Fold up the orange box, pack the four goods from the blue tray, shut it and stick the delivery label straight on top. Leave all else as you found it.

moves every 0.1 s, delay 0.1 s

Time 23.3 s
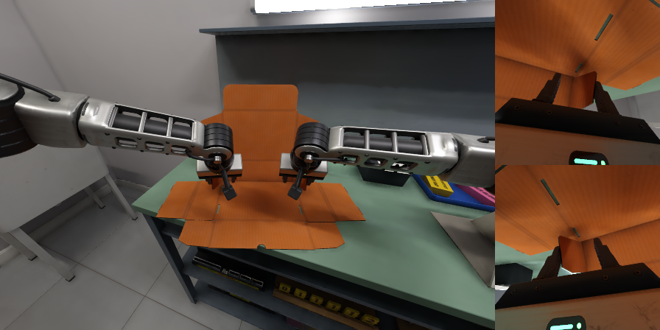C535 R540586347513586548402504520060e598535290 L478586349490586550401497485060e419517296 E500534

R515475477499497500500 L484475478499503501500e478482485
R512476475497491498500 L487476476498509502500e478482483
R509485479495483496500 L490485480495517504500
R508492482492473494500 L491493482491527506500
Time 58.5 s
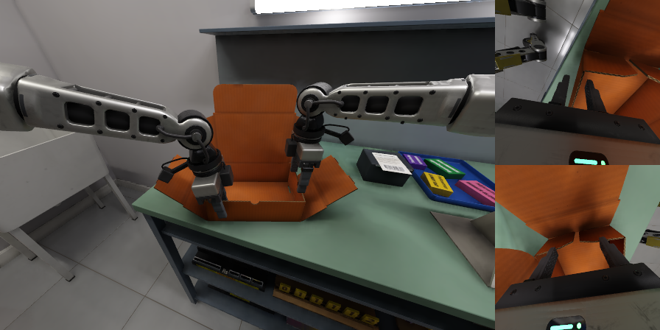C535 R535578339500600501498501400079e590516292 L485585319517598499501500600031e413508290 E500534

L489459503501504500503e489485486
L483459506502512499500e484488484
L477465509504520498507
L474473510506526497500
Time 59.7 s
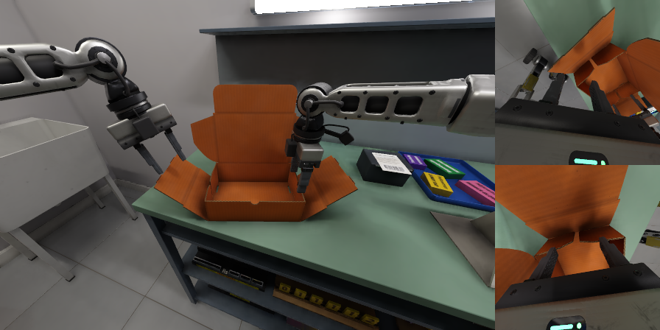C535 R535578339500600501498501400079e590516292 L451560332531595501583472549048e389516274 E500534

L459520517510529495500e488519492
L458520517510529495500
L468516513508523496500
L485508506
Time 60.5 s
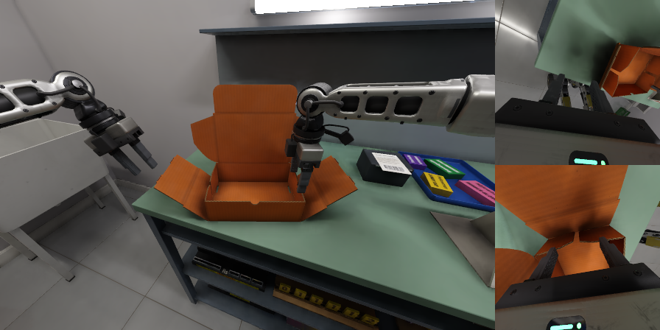C535 R535578339500600501499501400079e590516292 L431569340539592500592461500048e385524272 E500534

L512515500500500496500
L524527499500500491506
L532523499499500486500
L537509500500500483513
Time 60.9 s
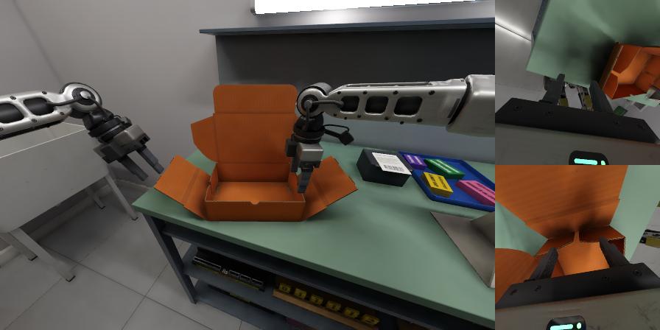C535 R535578339500600501499501400079e590516292 L438576340547588500588453500055e385529273 E500534

L539499500500500482500
L539493500500500483500e503508505
L540494499499501489500e507502509
L538494499500501495500e509497511
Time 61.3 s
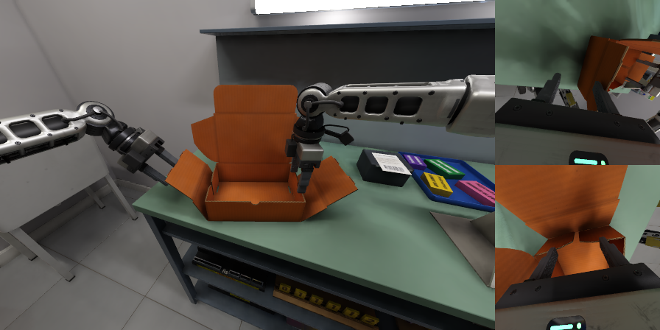C535 R536578339500600500499500400079e590516292 L454574340569573500573431500061e387532275 E500534

L538497500
L535501501500500503500
L532506500500500510500
L528509500500500517500
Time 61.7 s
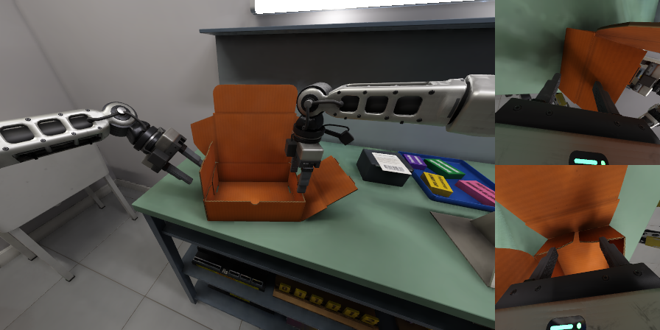C535 R535578339500600500499500400079e590516292 L470574340568574500574432499061e393530282 E500534

L523510500500500521503
L519509500500500523503
L514510500500500523500
L509511500500500523500e536478516
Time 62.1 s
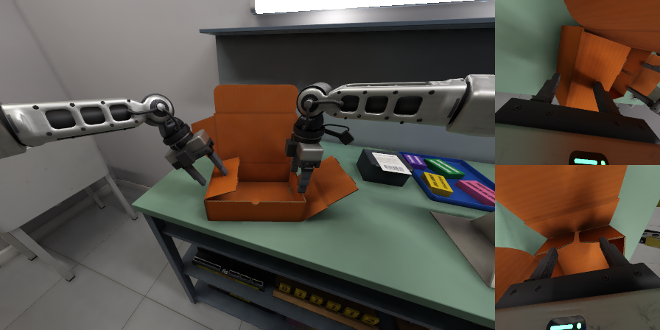C535 R536578339500600500498500400079e590516292 L479577340541591500591459499064e406521291 E500534

L504512501500500523500
L501513501500500522485
L497517501500500518500
L495520500500500513490
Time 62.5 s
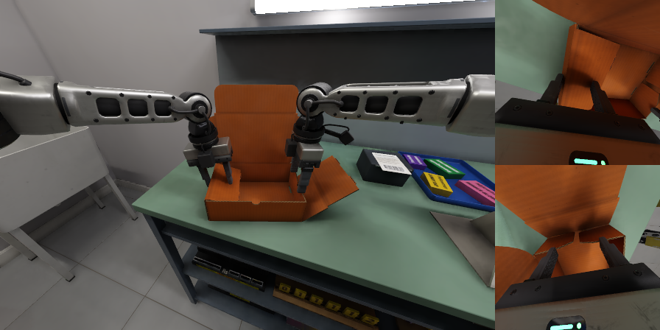C535 R536578339500600500498500400079e590516292 L480582340509600500600491499049e421515296 E500534

L493522500500500509500
L495522500499500507497
L496520500499500506500
L496518500500500504492
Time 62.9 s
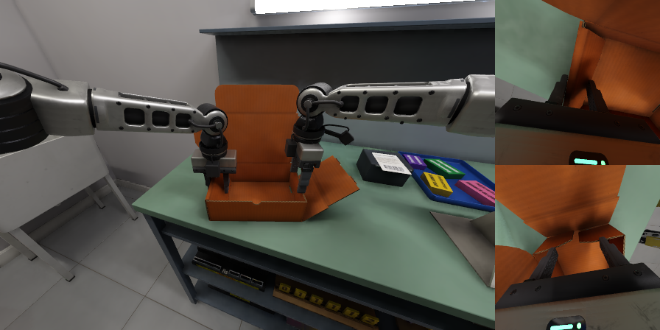C535 R535578339500600500498500400079e590516292 L478591340496600500600504499037e425517298 E500534

L496511501500500502500
L495510501499500502490
L493510501499500502490
L492510500499500504490
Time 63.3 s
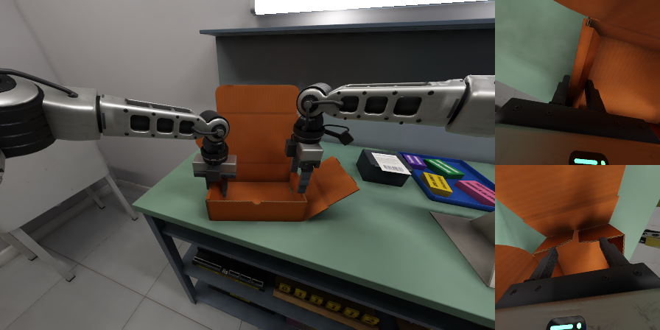C535 R535578339500600500498500400079e590516292 L477592340496600501600504499027e424518298 E500534

L492510500499500505490
L492509500499500505490
L494509500499500504490
L496508500499500502492
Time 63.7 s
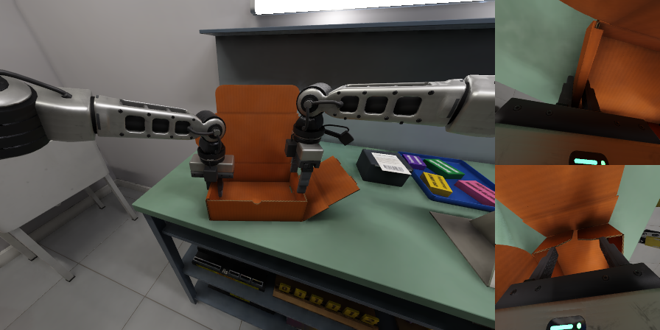C535 R535578339500600500499500400079e590516292 L475593340496600501600504499011e423518298 E500534

L498506500499500499494
L497507500499499498495
L497507500499499499495
hold
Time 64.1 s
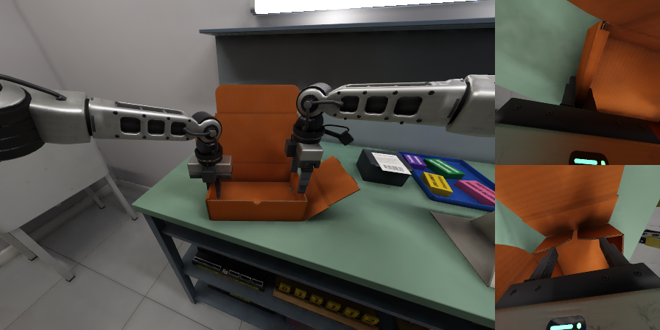C535 R535578339500600500499500400079e590516292 L476593340500600500600500499009e421519297 E500534

hold
L497507500499500501515
hold
hold
hold
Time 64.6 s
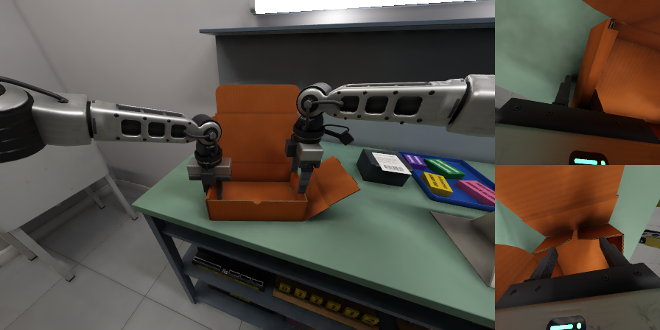C535 R536578338500600500498500400079e590516292 L475595340499600500600501499024e421519297 E500534

L501487501e500490497
L502465501e500480494
L501453500e498477492
L498454500
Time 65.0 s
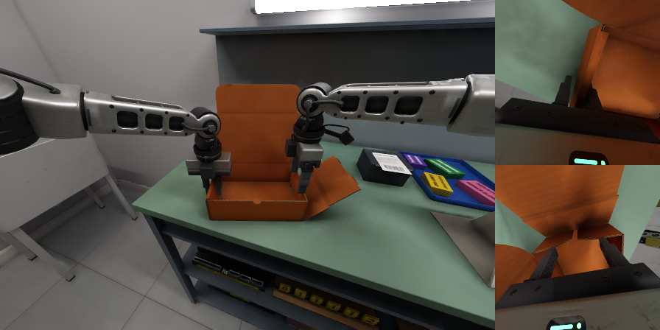C535 R535578338500600500498500400079e590516292 L475585340499600500600501499024e421513295 E500534

L494472501
L492497501
L493514500
L497519500500500500500
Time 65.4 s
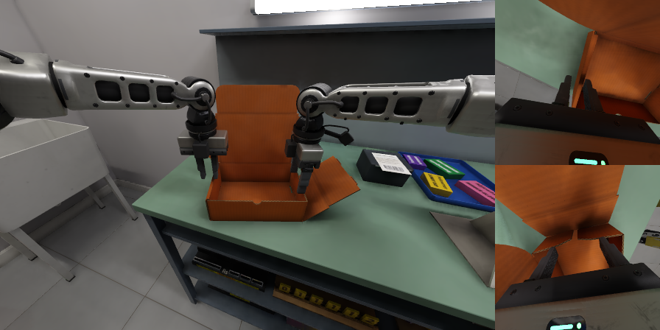C535 R535578338500600500498500400079e590516292 L473576340500600500600500499024e419511294 E500534

L498519501
L498519501
hold
hold
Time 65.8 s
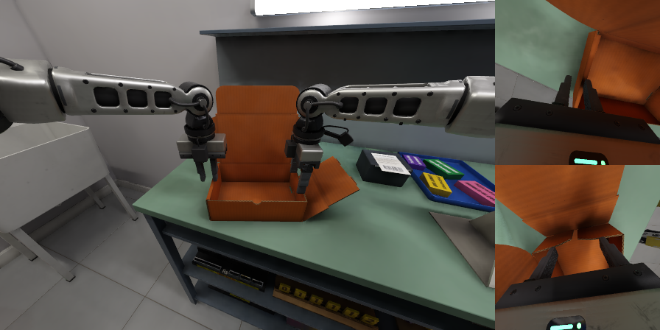C535 R535578339500600501498501400079e590517293 L473577340501600501600499499024e418511294 E500534

L497515500
L497508500
L497505500
L498504501
hold
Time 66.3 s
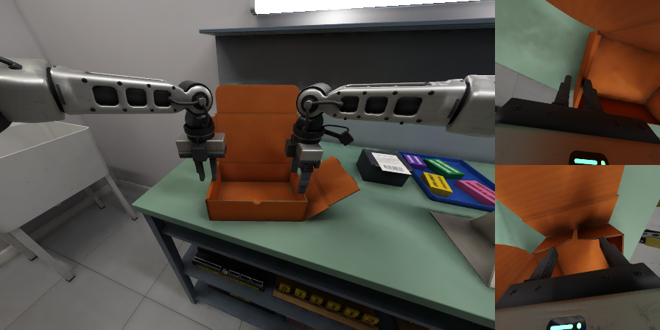C535 R535578339500600500498500400079e590516292 L473577340501600500600499499024e418511294 E500534

hold
R506487503500496501500
R511471504501490503496
R513465502502481506500
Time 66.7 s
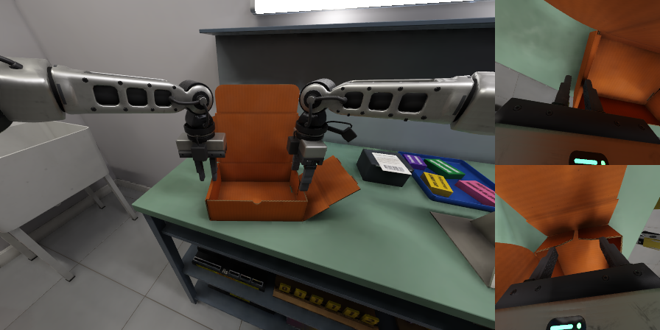C535 R538572339498600501506501400079e592515290 L473577340500600500600500499024e418511294 E500534

R514470498503472508492
R516475496504468508500e522499484
R519480496504468508488e521501484
R523487497505468508500
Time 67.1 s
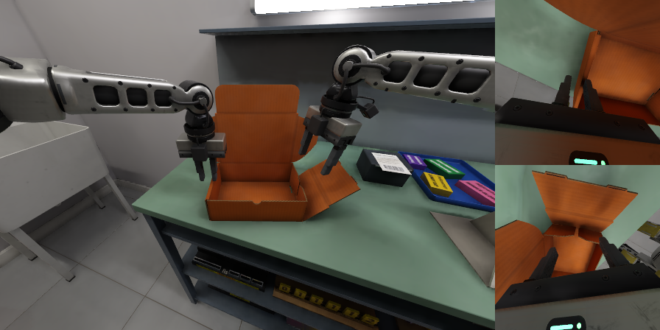C535 R544561338486599503543508410077e599514285 L473577340500600500600500499024e418511294 E500534

R528494499506468508494
R533503501507468507500
R537510502508468506494
R541515503509468506500
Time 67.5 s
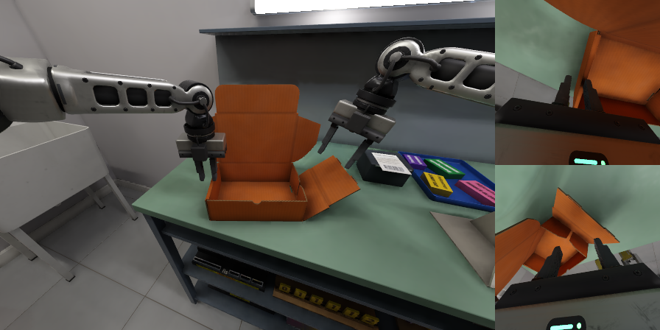C535 R559560337472596503581525447055e612521276 L473577340500600500600500499024e418511294 E500534

R543517504510468506494
R543519504510468506500
R541518504509470505500
R525511502506481503500
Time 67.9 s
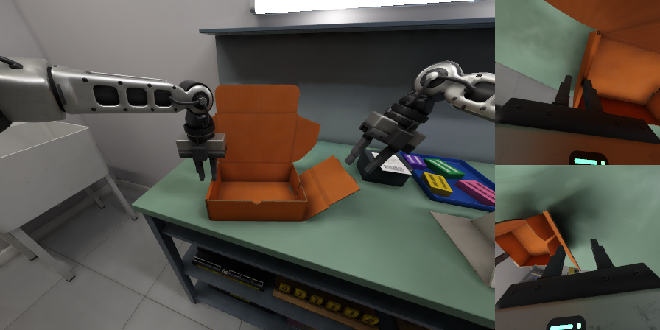C535 R578568339462593501592538493049e617529270 L473577340500600500600500499024e418511294 E500534

R508504501
hold
hold
hold
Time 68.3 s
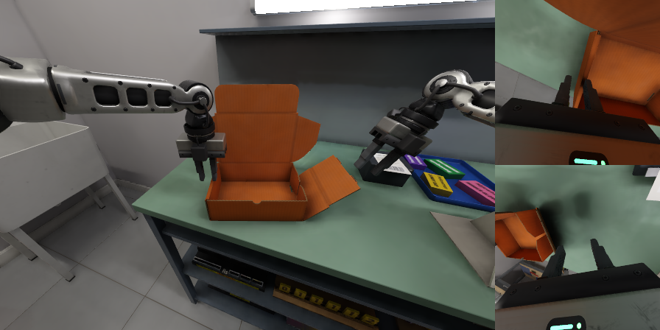C535 R580569339461592500592539499049e618530269 L473577340500600500600500499024e418511294 E500534

hold
R499500501
hold
R499500501
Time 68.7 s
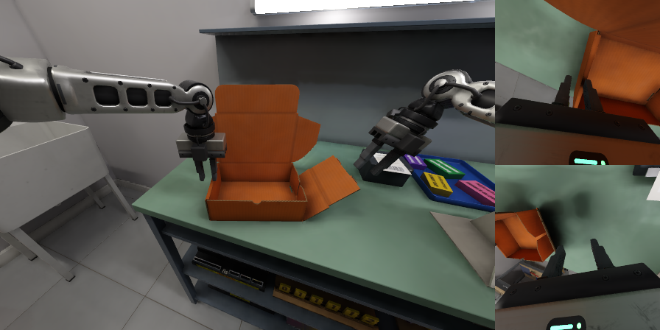C535 R580569339462592500592538499049e618529270 L473577340500600500600500499024e418511294 E500534

hold
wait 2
R490516500500500505500e502504497
R478529499500501511505
R470523499500501515500
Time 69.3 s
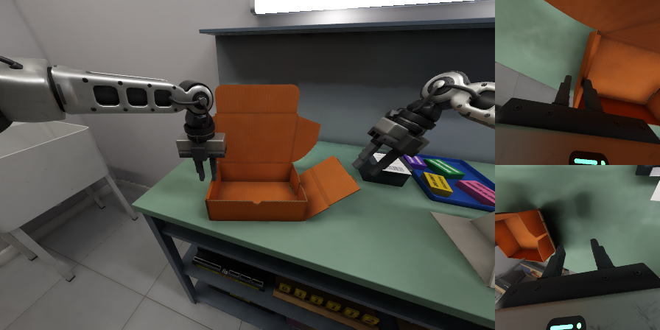C535 R577573339457590501590543499049e618532269 L473576340500600500600500499024e418511294 E500534

R465509500500501517507
R462497501500500518500
R462491501500500517500
R461492501500500511500
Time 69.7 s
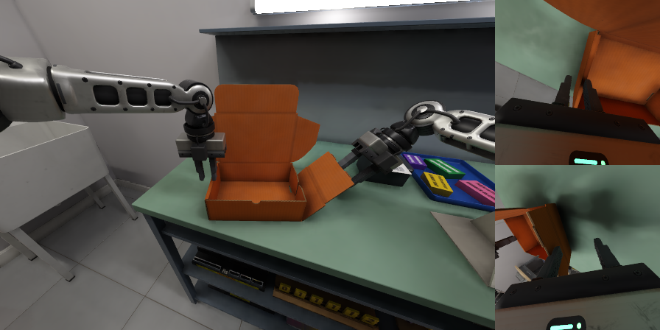C535 R562575339435576501576565498061e618536269 L472576340500600500600500499024e418511294 E500534

R462492501500500505500
R463496501e492495512 Le501501501
R464502501500500497503
R468506501500500490503
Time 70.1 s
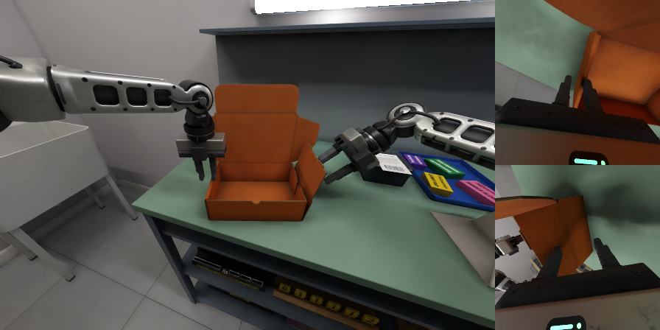C535 R547573339429571501571571498061e616536273 L472576340500600500600500499024e418511294 E500534

R472509501500499483500
R477510501500500479500
R481509500499500478500
R486509500499500477500
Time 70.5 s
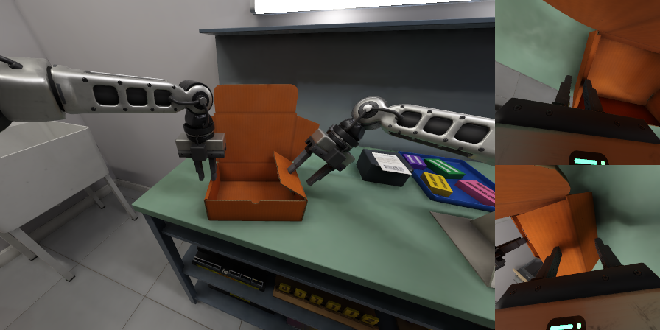C535 R534576339450587501587550498064e605529284 L472577340500600500600500499024e418511294 E500534

R491511500500500477497
R496513501500500477500e470482518
R500514501499500478488
R503516501499500482500
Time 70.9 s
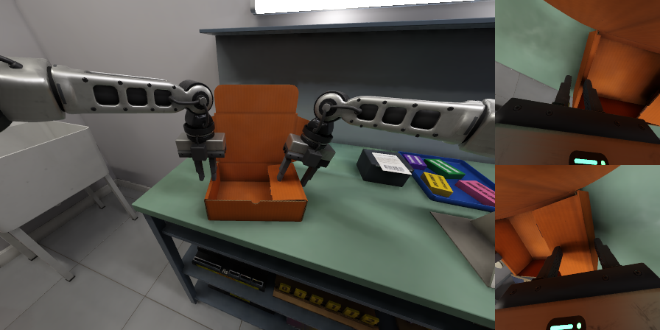C535 R531581339482598501598518498050e593522292 L472576340500600500600500499024e418511294 E500534

R506520500500500486490
R507522500500500490500
R506521500499500493500
R505520500499500495500
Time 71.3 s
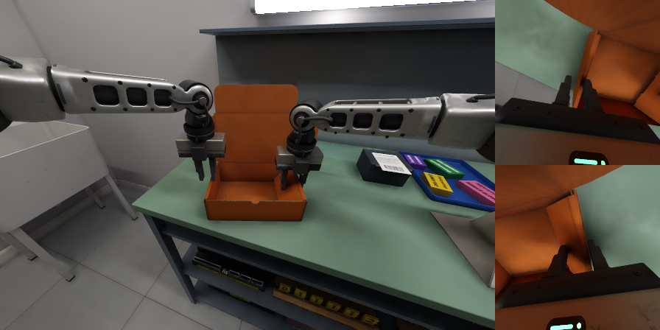C535 R533588339502600500600498498039e587522295 L472576340500600500600500499024e418511294 E500534

R504518500500500496490
R504512500
R506509500499500498490
R508509500499500498490
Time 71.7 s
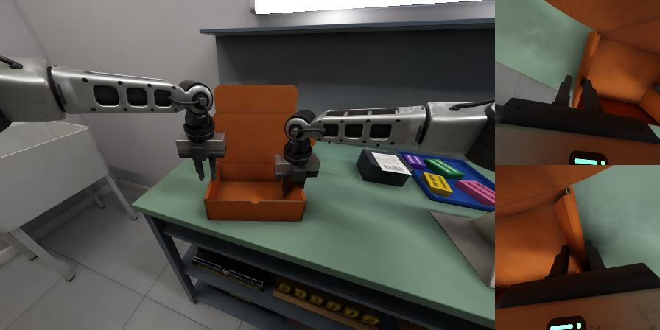C535 R534592340504600501600496498030e587524295 L472577340500600500600500499024e418511294 E500534

R508509500499500497490 L500505500
R509509500499501496490
R509509500499501495490
R508508500499500496490 L500503501
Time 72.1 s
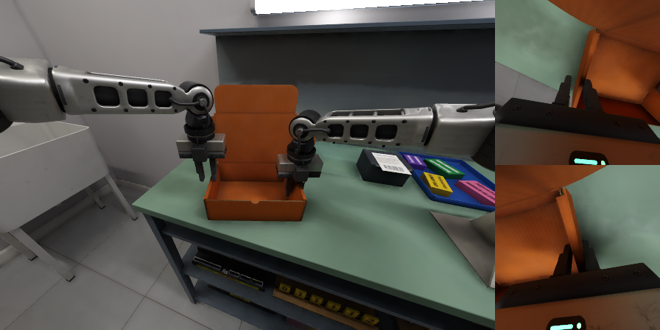C535 R535592340502600501600498498017e589524295 L473577340500600500600500499024e418511294 E500534

R506508500499500497492
R503506500499500500495
R503506500499500502495
R503506500499500501495
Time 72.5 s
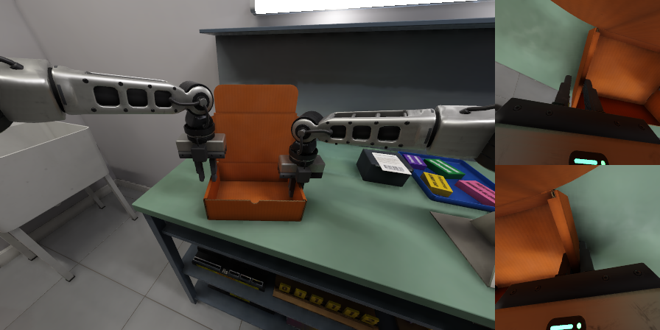C535 R536593340500600501600500498009e591525294 L473577340500600500600500499024e418511294 E500534

hold
hold
R503506500499501500515
hold
hold
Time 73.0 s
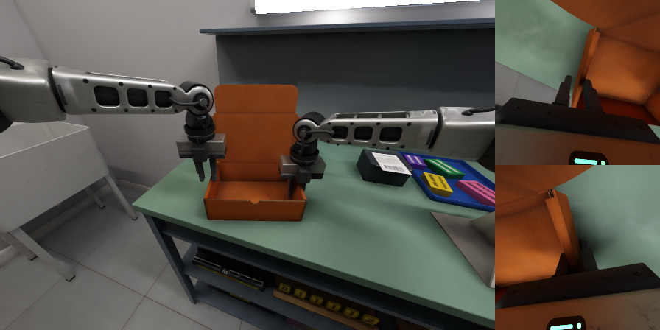C535 R537594339501600500600499498024e591525294 L472577339500600500600500499024e418511294 E500534

hold
R499487500
R498465500
R499453500e499476495
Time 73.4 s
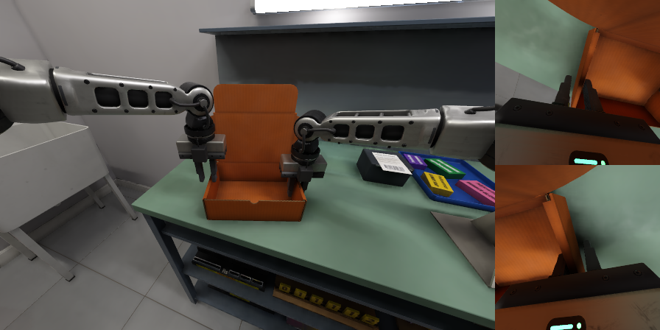C535 R536587339500600500600500498024e591522293 L472578339499600500600501499024e418511294 E500534

R502454500
R506471499
R508496500
R506513500
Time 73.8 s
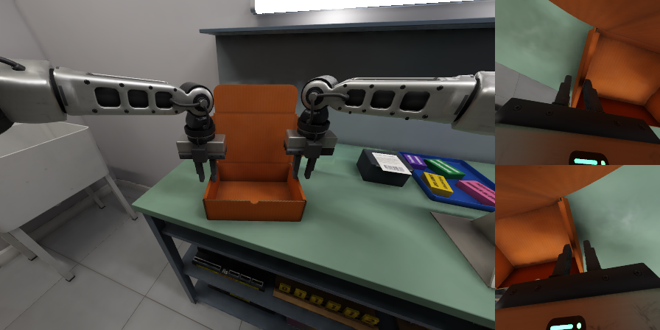C535 R538575339500600500600500498024e592517291 L472578340499600500600501499024e418511294 E500534

R503519500
R502517500
R502517500
hold
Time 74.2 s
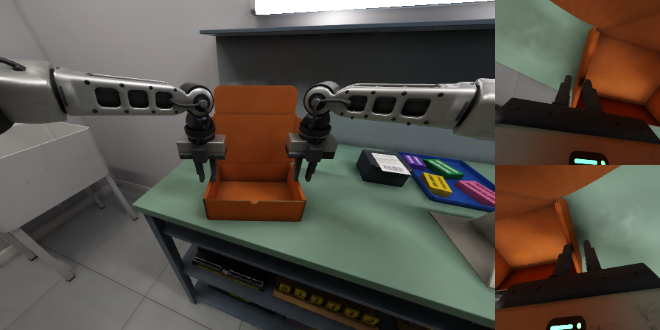C535 R539577340499600501600501498024e593518291 L473578340500600500600501499024e418512294 E500534

R503517500
R503513500
R503506500
R502503500
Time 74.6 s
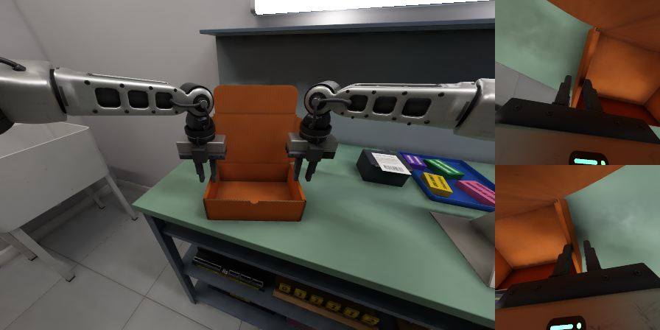C535 R539577339499600500600501498024e593518291 L473578340499600500600501499024e418511294 E500534

hold
hold
R505486495501500499500 L495483496502500500500
R510471489503499499503 L487468489504500500503
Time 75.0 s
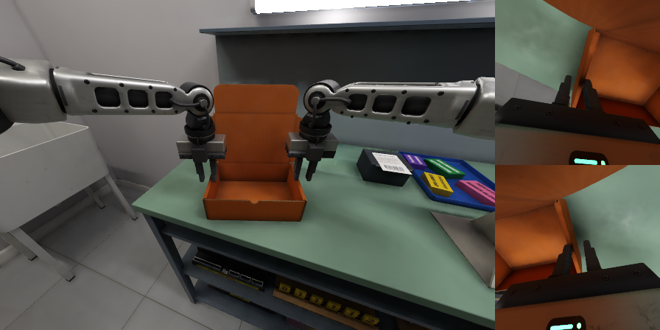C535 R540575338500600500600500498024e593517289 L472575339499600501600501499024e417510292 E500534

R515473479507499500500 L477473479506500500500e469481475
R521488472510500500500 L468488472509500500500
R524496470510500500500 L465496468510500500500
R524498469510499500504e534503465 L464498467510500500504
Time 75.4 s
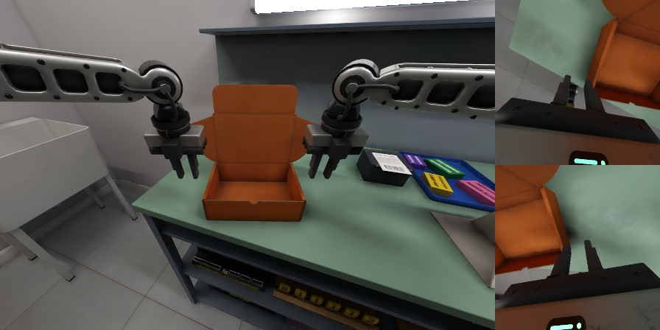C535 R548567327500599514600500498027e607514278 L459567328500599514600500499027e400505279 E500534

R524498469510499500500e532505462 L464499468510499500500
R524499468510500500500e529509461 L464499468510499500500
R524499468510500499500 L464499468510500500500
R522499471509499499500 L466499470509500501500
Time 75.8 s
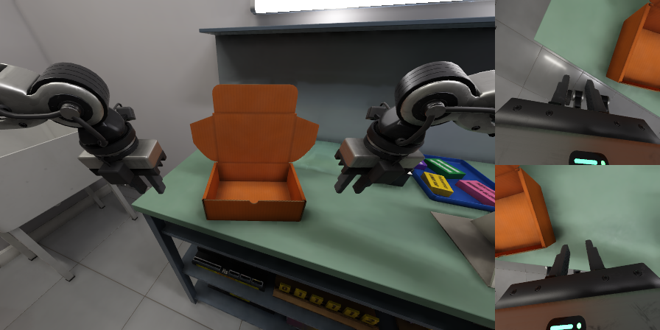C535 R559566313500595530600500499031e621518260 L443566313500595530600500500031e381511259 E500534

R513499482505500500500 L479500482505500501500
R504500494501500500503 L493500494501500501503
hold
L500501501499500500500
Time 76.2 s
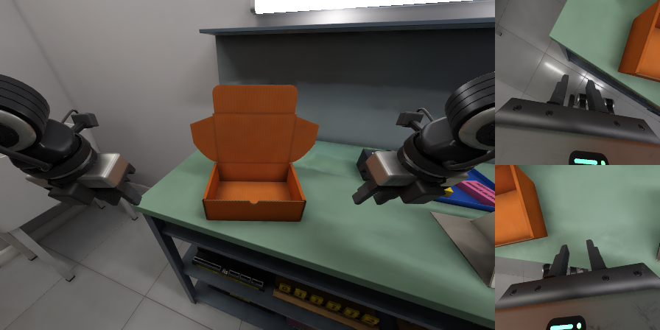C535 R562566309500594534600500500034e624522253 L438566309500594535600501500034e377516251 E500534

R500500500500500500500 L500500500
L500500500
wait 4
R501500500
hold
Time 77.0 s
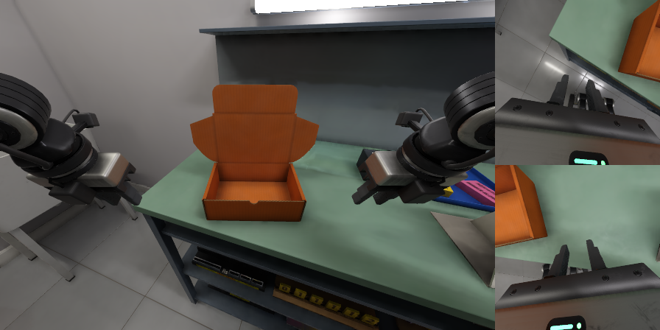C535 R562566309500594534600500500034e624522254 L438566309500594534600500500034e377516252 E500534

R501500499
hold
R500500500
hold
R500497500e500496500 L500497500e500494499
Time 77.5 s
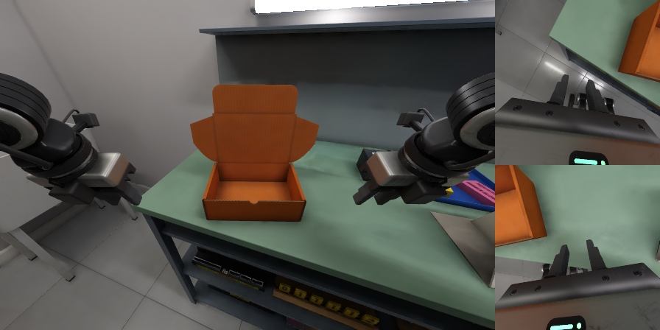C535 R563566309500594534600500500034e625522253 L438566309500594534600500500034e377516252 E500534

R500490500e500489500 L500490500e500488499
R500483500e500483500 L500483500e500483500
R500478500e500479501 L500478500e500480500
R500474500e499477501 L500474500e500477500
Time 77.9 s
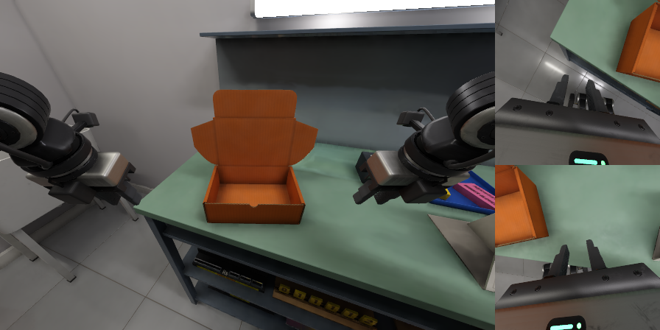C535 R563566309500594534600500500034e625520253 L438566309500594534600500500034e377515252 E500535

R500475500e499477500 L500475500e500477499
R500478500e500479500 L500478500e500479499
R500480500e500480500 L500480500e500480500
R500481500e500480500 L500481500e500480500
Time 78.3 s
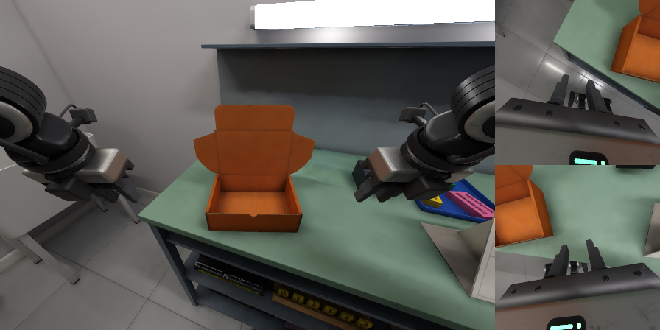C535 R562564309500594534600500500034e624520253 L438564309500594534600500500034e377514251 E500534

R500482500e500481500 L500481500e500481500
R500482500e500481500 L500481500e500481500
R500481500e500481500 L500481500e500481500
R500481500e500481500 L500482500e500481500
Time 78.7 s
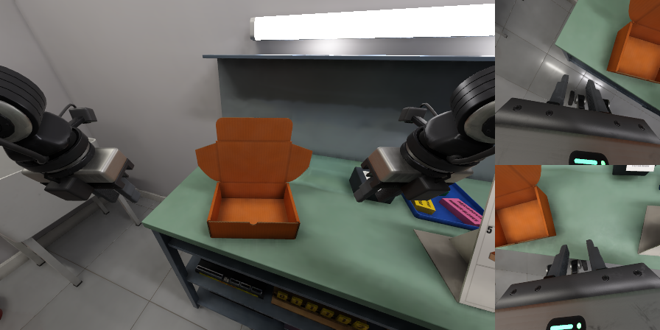C535 R562564309500594534600500500034e624520253 L438564309500594534600500500034e377514251 E500534

R500482500e500481500 L500482500e500481500
R500484500e500482500 L500484500e500482500
R500488500e500484500 L500488500e499484501
R500494500 Le499492501
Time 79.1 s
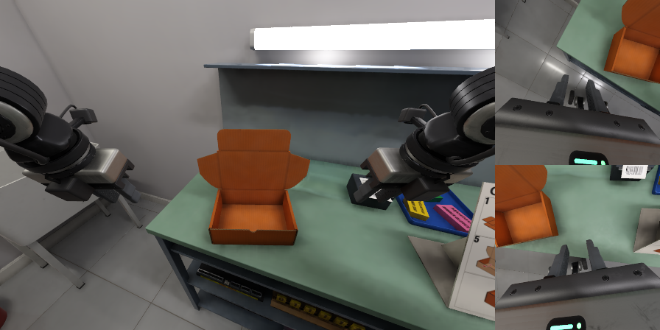C535 R562565309500594534600500500034e624520253 L438565309500594534600500500034e377515252 E500534

hold
L500500500
hold
hold
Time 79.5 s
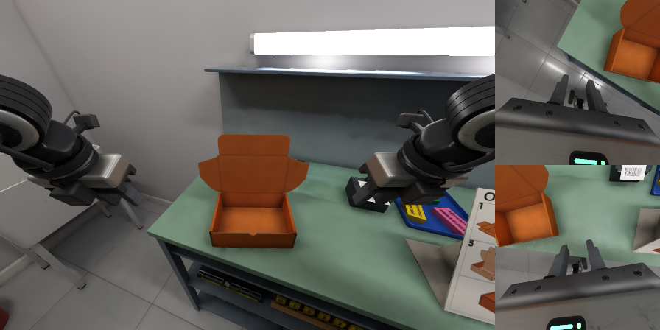C535 R562566309500594534600500500034e625522253 L438567309500594534600500500034e377516252 E500534

hold
B500500504
B501500512
B502500521
